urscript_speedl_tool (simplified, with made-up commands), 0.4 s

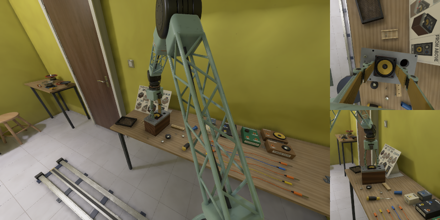R -77 558 812, 1 100 -1, 61 0 79, 82. Base. Head -24 32. Camera 722, 0 54 84, 100 0 0

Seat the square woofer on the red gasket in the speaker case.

speedl(in_tool([0.001, -0.003, -0.002, 0.01, 0.01, -0.01]), a=5)
rq_move(146)
set_base([0.000, 0.000, 0.002])
set_head([0.00, 0.00])
